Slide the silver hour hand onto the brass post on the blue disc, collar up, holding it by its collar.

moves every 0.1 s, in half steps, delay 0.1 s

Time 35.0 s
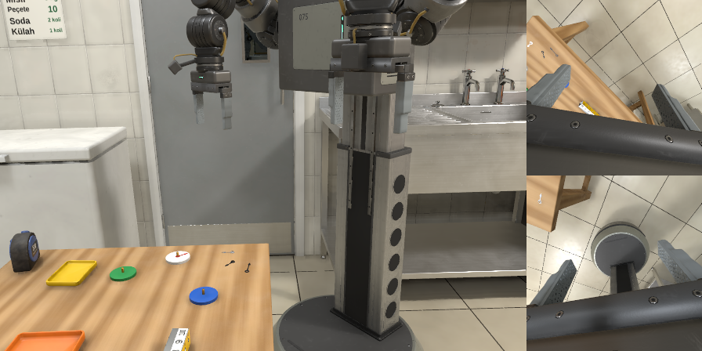C517 R469543506500600500438500578110e456430551 L539529411499600500562500422110e594434424

hold
Le495488507
Le487472518
Le478458527
Le474456532
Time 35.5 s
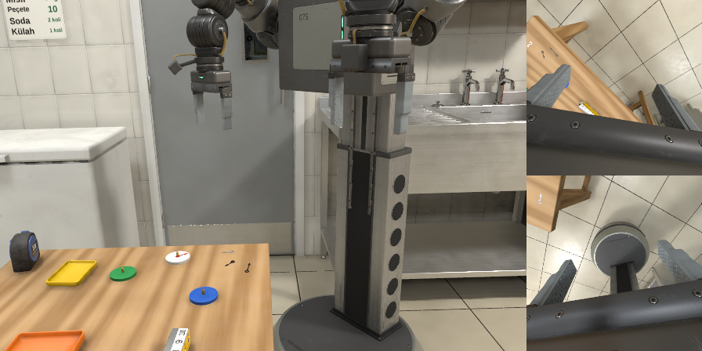C517 R469543506500600500438500578110e456430551 L539530411499600500562500422110e593431426

Le470456534
L500498500498500501460e474462532
L497502499497506511460
L496508500496514522460e560518485
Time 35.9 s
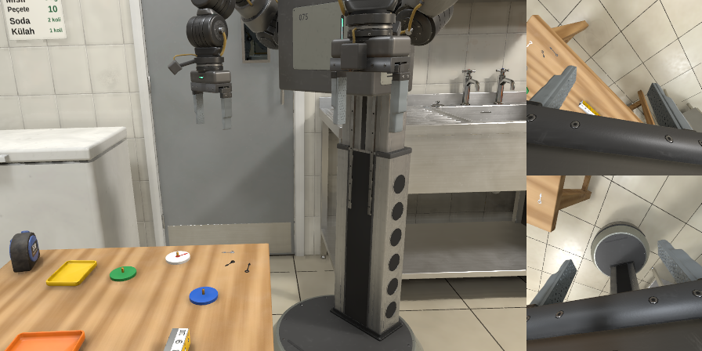C517 R468543506500600500438500578110e456430551 L538529411497600499561501421082e588423433

L495514498494522535460e602546467
L494514497488526542460e614558467
L491514496485526544465
L488512499483526545500
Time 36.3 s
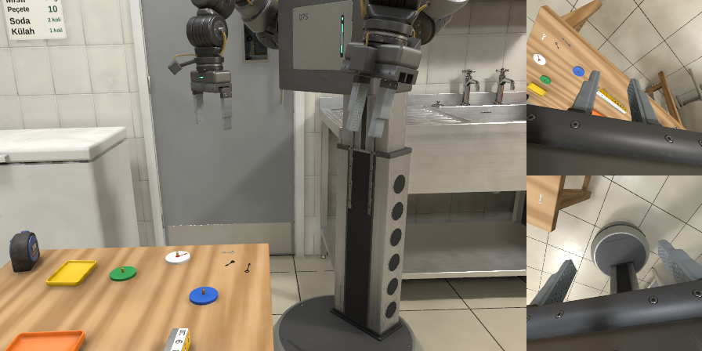C517 R469543506500600500438500578110e456430551 L537532410471596494547509412024e608432427

L487512500482526543500
L488512499482524543500
L492512497479524542500
L494510497477522542500
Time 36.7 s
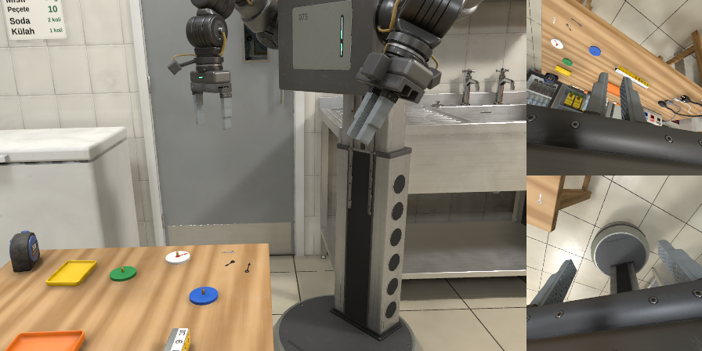C517 R468543506500600500438500578110e456430551 L535534410447584490531508405018e624445425

L496508497477518537500e591624511
L495508498479514534500e572600516
L490506503479514529500
L481508510475516526500
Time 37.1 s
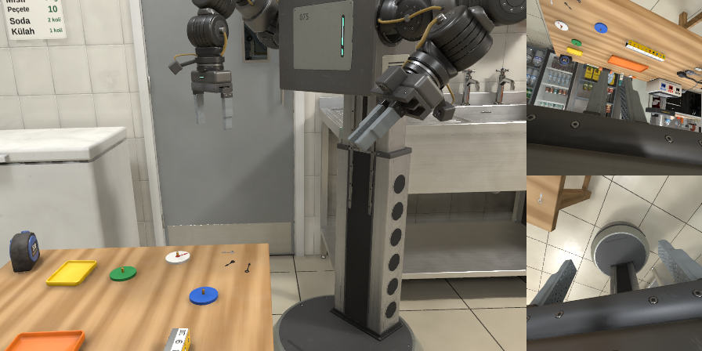C517 R469543506500600500438500578110e456430551 L534536410427567486518500402018e642468427

L472512519468520521500
L461516529471520509500
L455516535477518491500e477648487
L451516539481516481500e444668480
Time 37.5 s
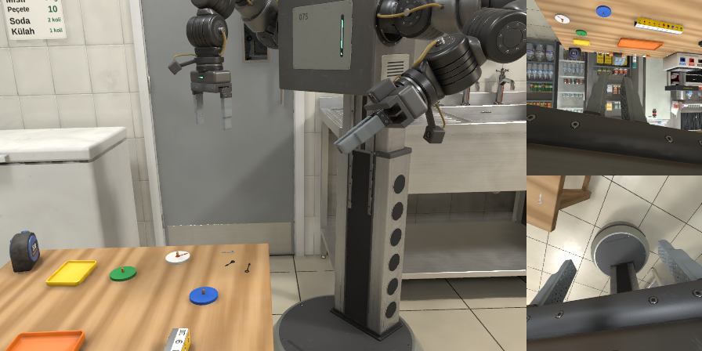C517 R469543506500600500438500578110e456430551 L527538414419556485506482402018e645478427

L445518545480518474500
L440524549480522470500
L437526551478524466500e342570457
L433530553477528465500e335522456
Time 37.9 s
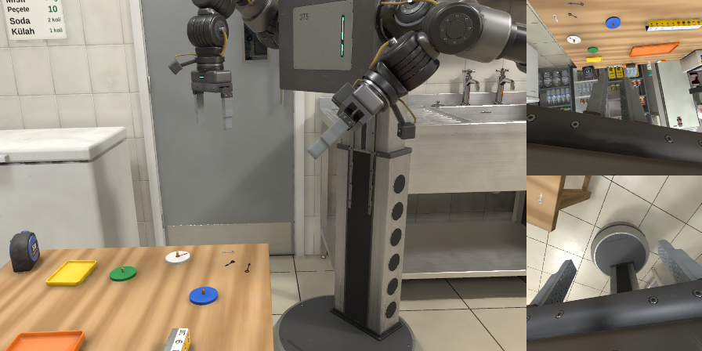C517 R469543506500600500438500578110e456430551 L516542423427567487488469406018e630507422

L435532552476530463500e333488461
L438534553479532464500e339472474
L440536554480534463500e348452481
L441538551483536464500e358440491
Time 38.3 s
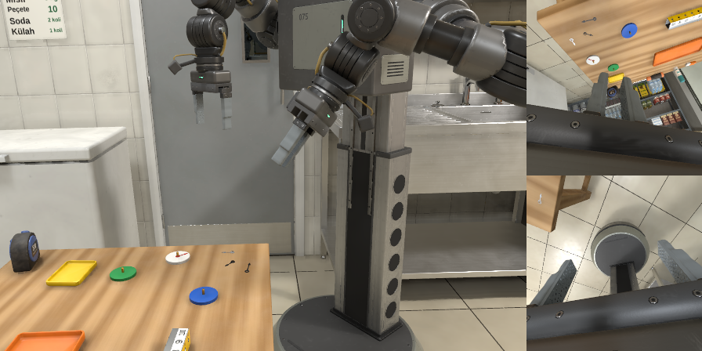C517 R469543506500600500438500578110e456430551 L503549434442581490461462417018e598509414

L445538547483538464500e368440502
L450540547486540464500e374450514
L455540544489540465500e381458524
R501500502 L458542540491540466500e392456527
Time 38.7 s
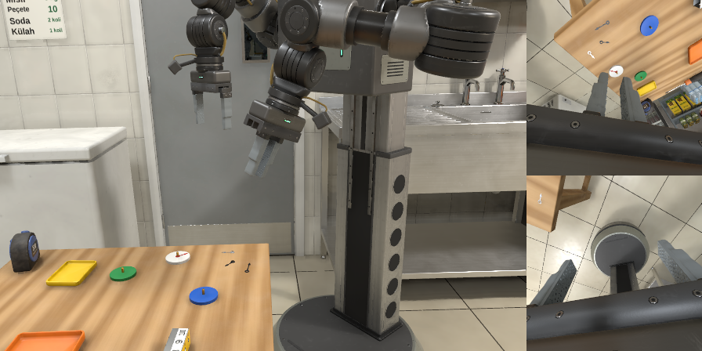C517 R469543506500600500438500578110e456430551 L491558444464593494428468438018e566496415

L461542538492540468500e398454533
L464542535495542469500e403458539
L469542532498542470500e406460545
L475542526499542469500e415462549
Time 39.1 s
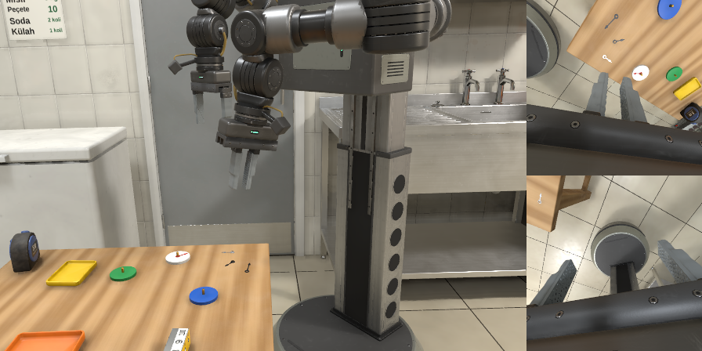C517 R469543506500600500438500578110e456430551 L485565450482598497411482459018e550490420

R500500500 L483540520501538472500e423468547
L489528513503530480500e444472536
L497518506502518487500e466480522
Le487490514
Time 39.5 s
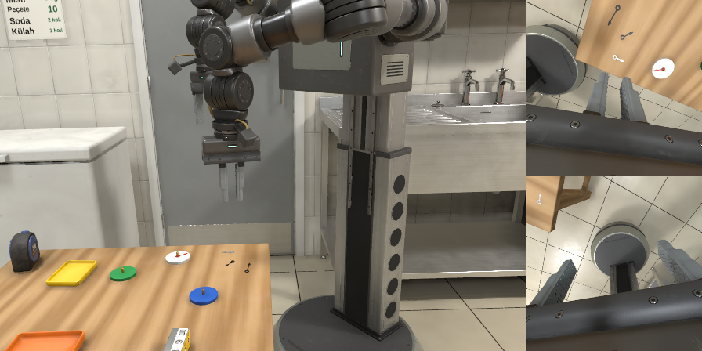C517 R468543506500600500438500578110e456430551 L481572454499600500402499481018e535483429

Re501502502 L502504499
L502500499500500500500
hold
hold
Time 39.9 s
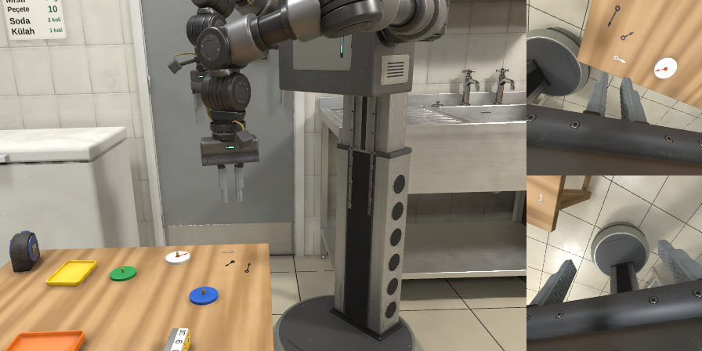C517 R469543506500600500438500578110e456429552 L482573454500600500401500483018e534481431

R500508500e500508500 L498508501e500512500
R500522500e500522500 L500522500e500524500
R500538500e500538500 L500540500e500540500
R500552500e499550498 L500552500e500552500
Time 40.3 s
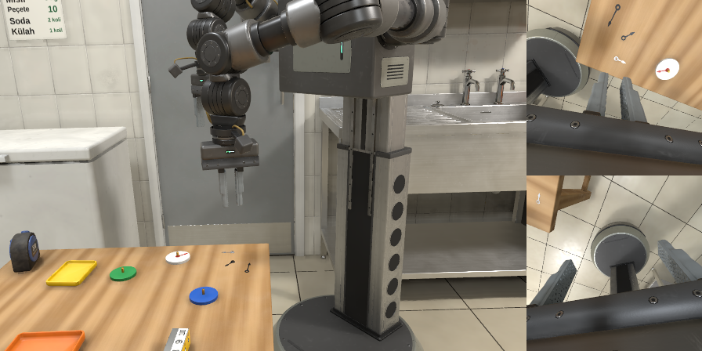C517 R469546506500600500438500578110e456431551 L481576454500600500401500483018e533483431

R500558500e498556496 L500558500e500556500
R500558500e498554496 L500556500e500554500
R500550500e499550498 L500550500e500550500
R500544500e498546501 L501544502e500546500
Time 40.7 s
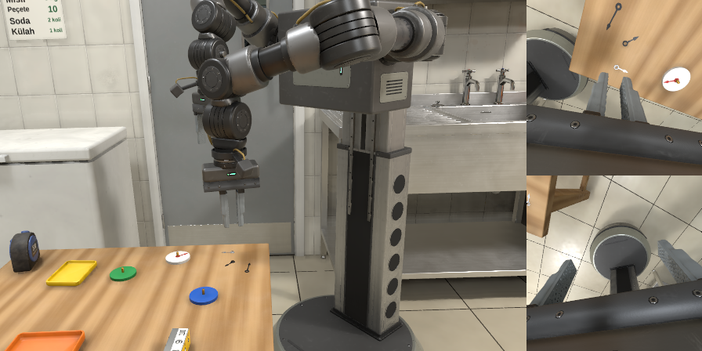C517 R469557506500600500438500578110e456442551 L481587454500600500401500483018e533494431

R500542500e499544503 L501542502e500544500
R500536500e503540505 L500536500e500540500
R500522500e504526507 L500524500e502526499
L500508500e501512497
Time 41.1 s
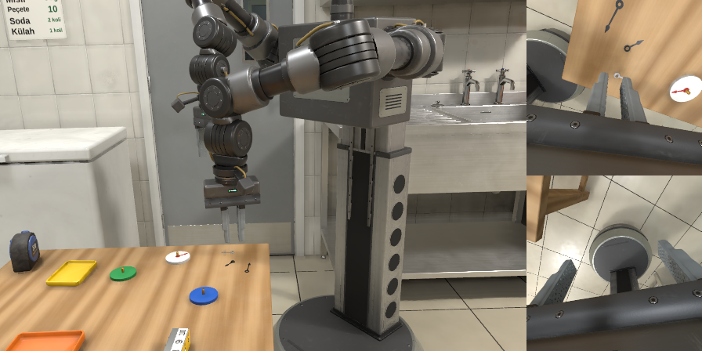C517 R469566506500600500438500578110e456452551 L481595454500600500401500483018e534504431

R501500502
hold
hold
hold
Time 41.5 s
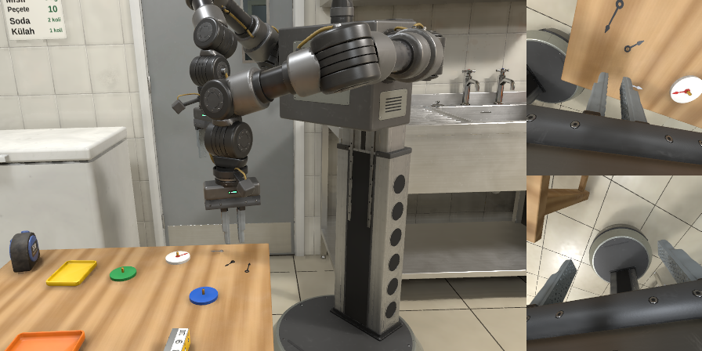C517 R469565506500600500438500578110e456452551 L481595454500600500401500483018e534504430

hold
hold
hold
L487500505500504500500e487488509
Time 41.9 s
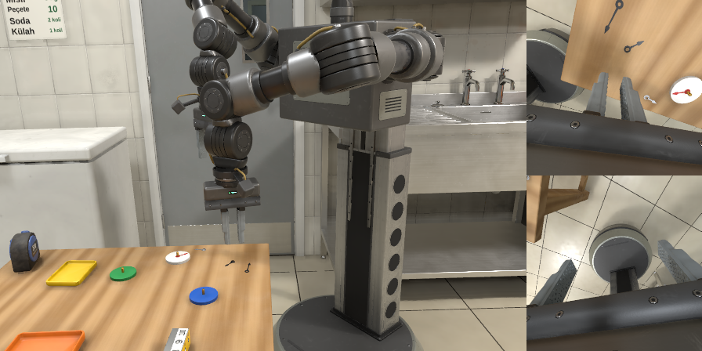C517 R469566506500600500438500578110e456452551 L481595454500600500401500483018e534504430

L471500509500510500500e472478524
L451498514500516500500e457480538
L440498518500518500500
L442500519498518501500
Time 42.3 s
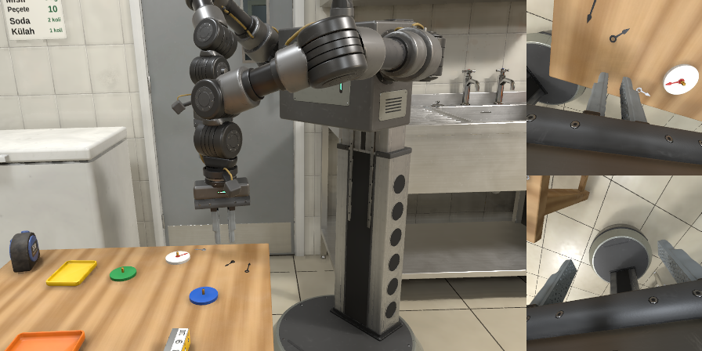C517 R469566506500600500438500578110e456452551 L473595456500600500400500492018e526501437

L449502515498516501500
L463504511500512500500
L472504508501508502500
L485502506
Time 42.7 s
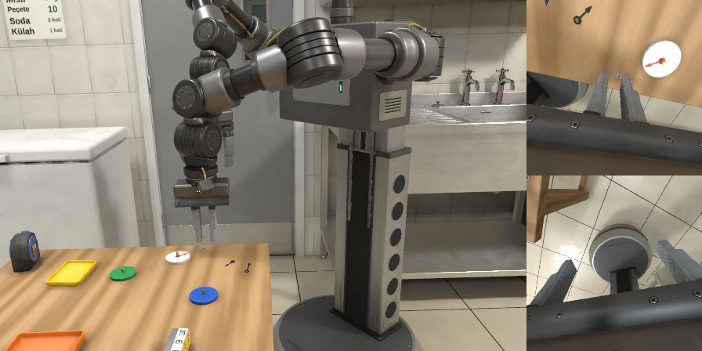C517 R469566506500600500438500578110e456452551 L466596458501600500400501500018e520502443

hold
hold
hold
L502512499
L502522499499502498500
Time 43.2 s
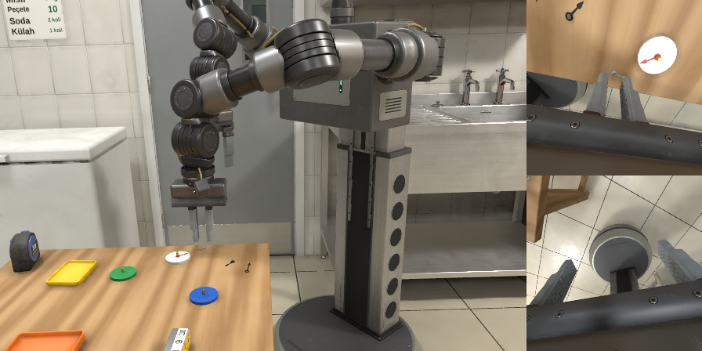C517 R469566506500600500438500578110e456452551 L464596459500600500400500501018e519502444

L502526499
L500520500
L500514500
L500510500
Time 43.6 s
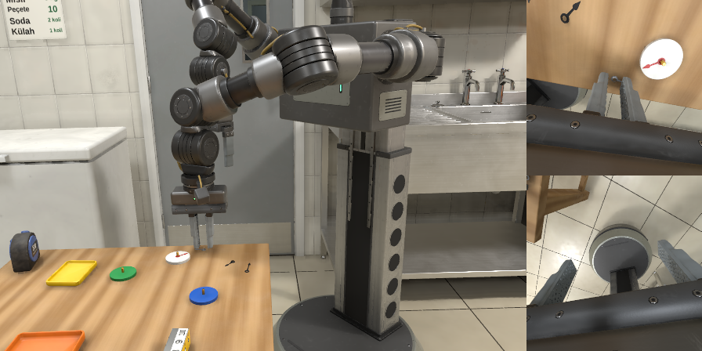C517 R469566506500600500438500578110e456452551 L465600459501600500400501502018e519505445

hold
hold
hold
L501498502500500500491
hold
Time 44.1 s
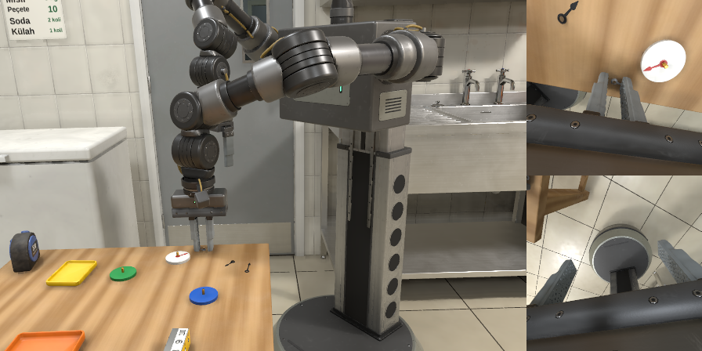C517 R469566506500600500438500578110e456452551 L465601459500600500400500502018e518506445

hold
hold
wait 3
L500502500
L500504500
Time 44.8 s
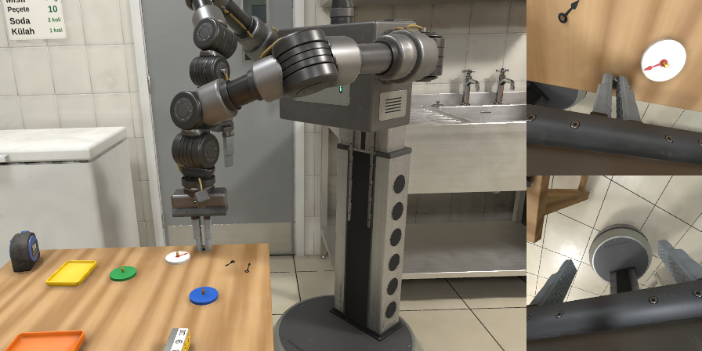C517 R469566506500600500438500578110e456452551 L465601459500600500400500502008e519506445

hold
hold
L500502500500500500497
hold
hold
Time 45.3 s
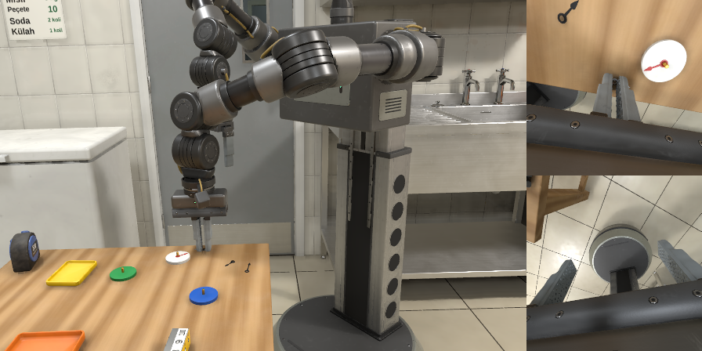C517 R469566506500600500438500578110e456452551 L465602459500600500400500502008e518506445

hold
hold
hold
L500502500500500500509
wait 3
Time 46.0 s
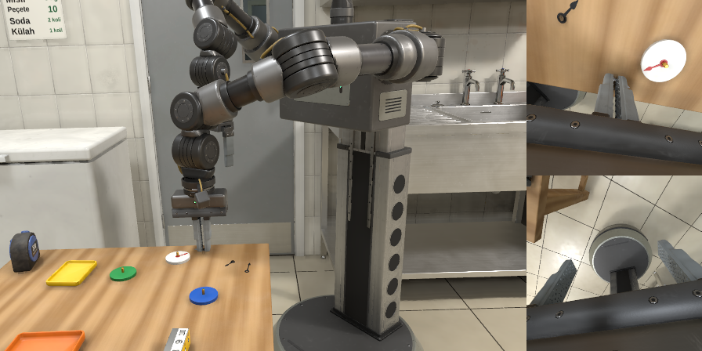C517 R469566506500600500438500578110e456452551 L465602459500600500400500502006e518506445

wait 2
L501488493500500500509
L502476483
L506466461
L511468443
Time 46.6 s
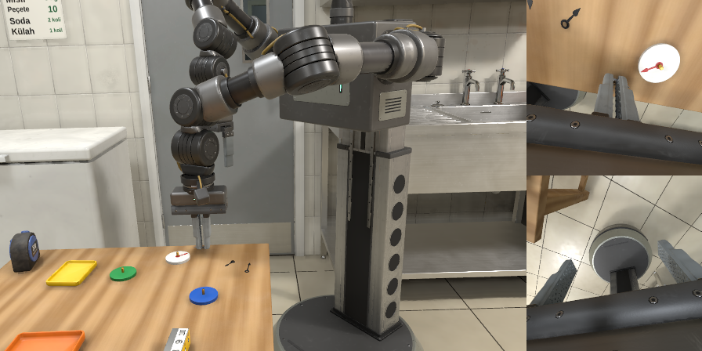C517 R469566506500600500438500578110e456452551 L465598456500600500400500502006e520504443

L511472426
L512480424
L511486422
L511490422
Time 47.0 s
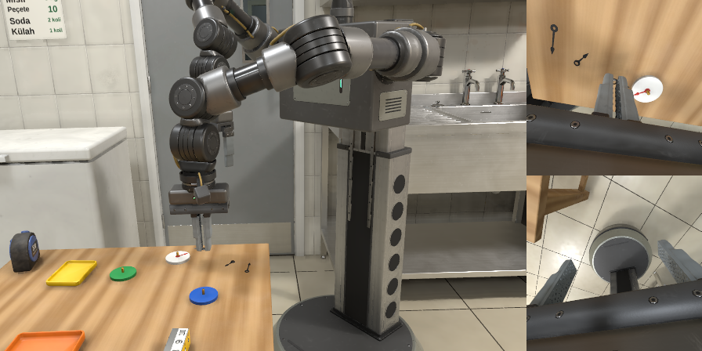C517 R469566506500600500438500578110e456452551 L467594443500600500400500502006e523501440

L511494422
L511496422
L511498422
L512502424
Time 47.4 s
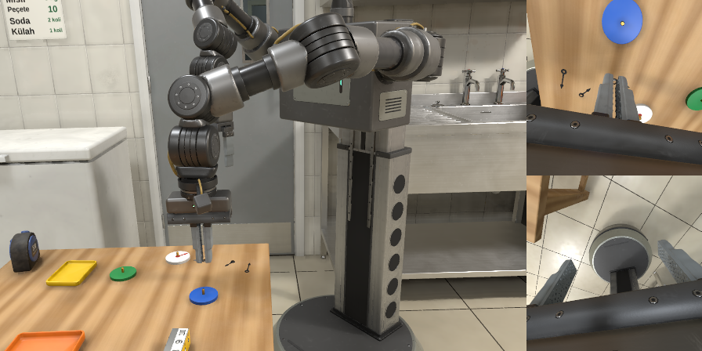C517 R469566506500600500438500578110e456452551 L469593427500600500400500502006e526501437

L510504429
L508506442
L505508459
L504510473
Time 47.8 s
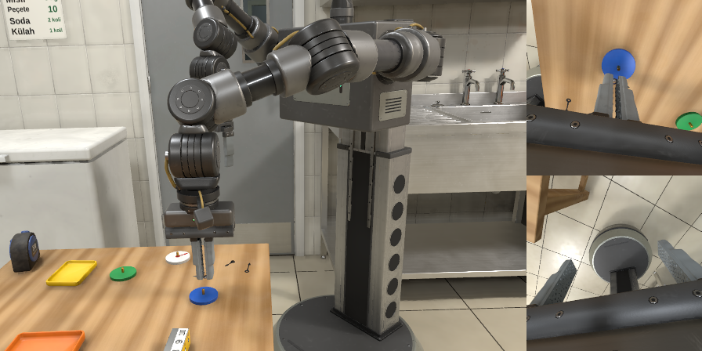C517 R469566506500600500438500578110e456452551 L471594413501600500400501502006e525504438

hold
L500502496
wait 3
L498502501
L496504505
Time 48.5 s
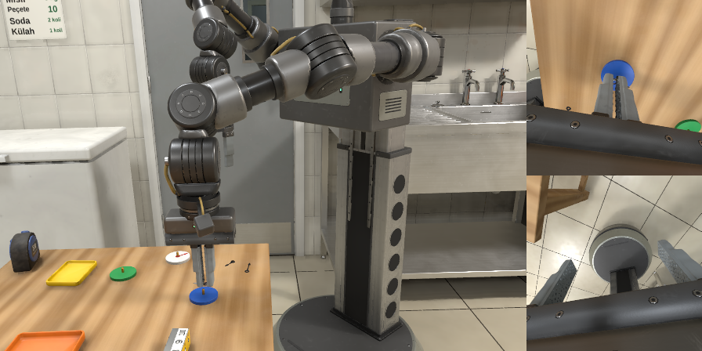C517 R469566506500600500438500578110e456452551 L472595412501600500400501502006e525505438

L494508505
L494508505
L495508503
L496510502
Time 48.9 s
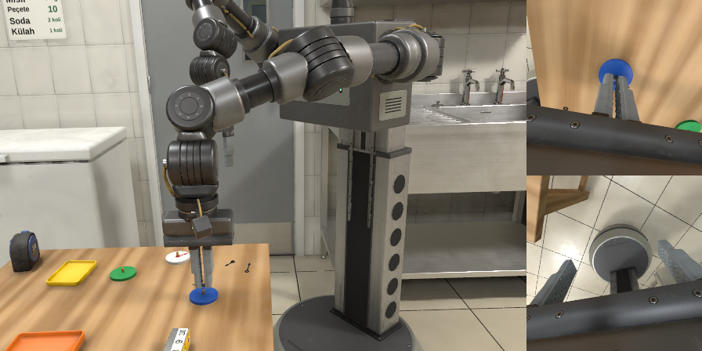C517 R469566506500600500438500578110e456452551 L470596412501600500400501502006e523506440

L500510500
L500508500
L500508500
L500510500
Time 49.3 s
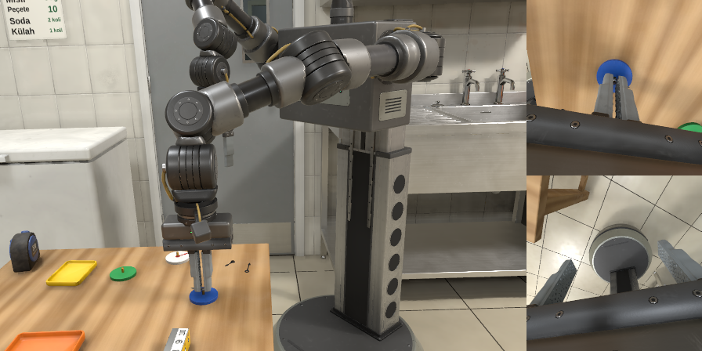C517 R469566506500600500438500578110e456452551 L470598413501600500400501502006e523508440

L500510500
L500508500
hold
L500504500
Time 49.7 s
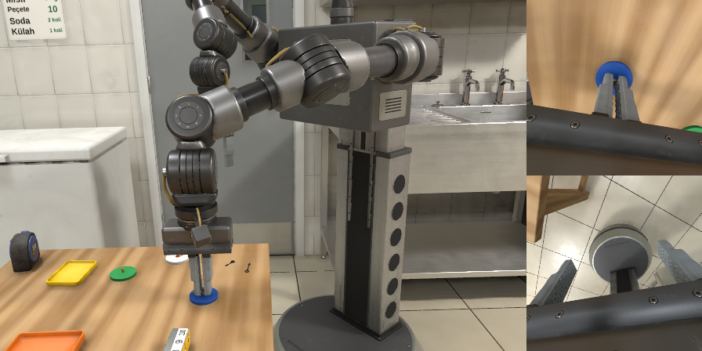C517 R469566506500600500438500578110e456452551 L470600413501600500400501502006e522509441

hold
hold
hold
L501500502500500500512
hold
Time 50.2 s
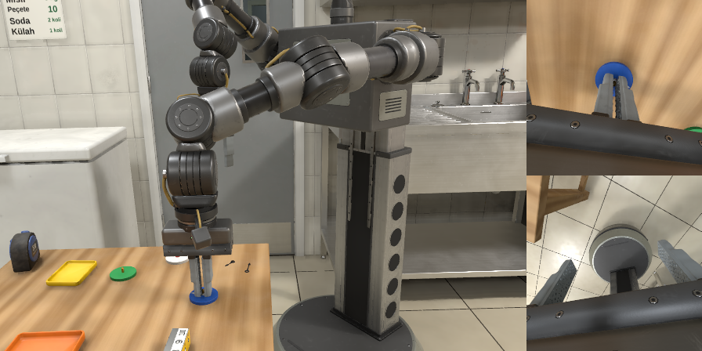C517 R469566506500600500438500578110e456452551 L470600413501600500400501502006e522510441

hold
L500500500
L500498500
L500492500
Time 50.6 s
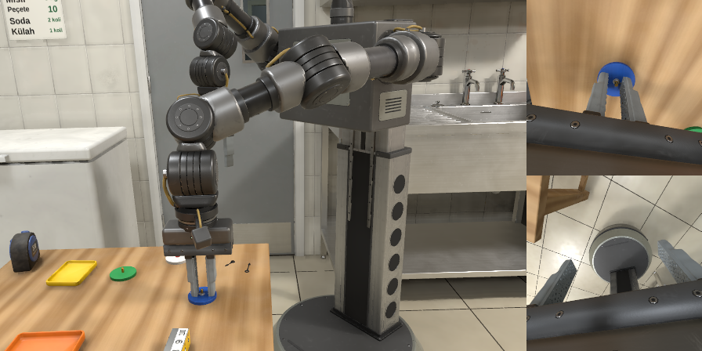C517 R469566506500600500438500578110e456452551 L470600413500600500400500502018e522510441

L500478500
L500462500
L500444500
L500430500
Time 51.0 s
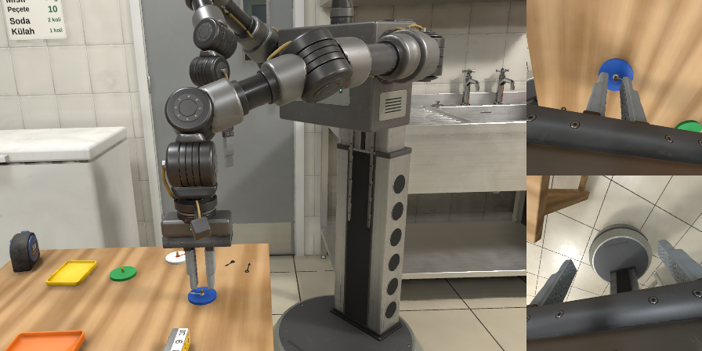C517 R469566506500600500438500578110e456452551 L470595413500600500400500502018e523507440

L501426502e511442490
L501432502e510448493
L502446499e504462500
L500462500e503474501
